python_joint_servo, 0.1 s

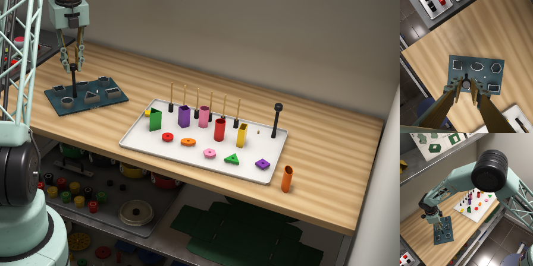R joints -24 42 93 0 45 -26, 790 343 998, 0 0 -100, 77 -64 0, 26. Torso joints 151. Base. Camera -691 -732 1987, 76 29 -57, 40 -91 7
arm.servo_j([-0.423, 0.729, 1.619, 0.002, 0.793, -0.456])
arm.gripper.move(0.026)
torso.move(0.151)
base.move(0.000, 0.000, 0.000)

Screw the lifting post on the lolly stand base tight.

arm.servo_j([-0.424, 0.727, 1.622, 0.001, 0.792, -0.106])
arm.gripper.move(0.000)
